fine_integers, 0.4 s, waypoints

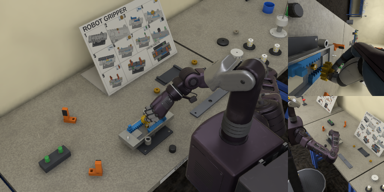R 419 -20 97, 58 41 -70, -58 82 0, 2, tips 13 28 104, 13 50 105, 6 37 54, -8 36 48, -18 34 43. Base. Camera -281 500 1046, 58 -42 -70, -58 -81 0
41947,-1963,9700,-7230,22599,2971,223,1308,2835,10447,1323,4952,10547,560,3684,5399,-836,3608,4771,-1842,3442,4348,0,0,0

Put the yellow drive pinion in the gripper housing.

41947,-1963,8300,-7271,22600,2994,41,1409,3341,10345,1414,4452,10450,560,3743,5492,-826,3520,5025,-1737,3390,4516,-31,29,-4
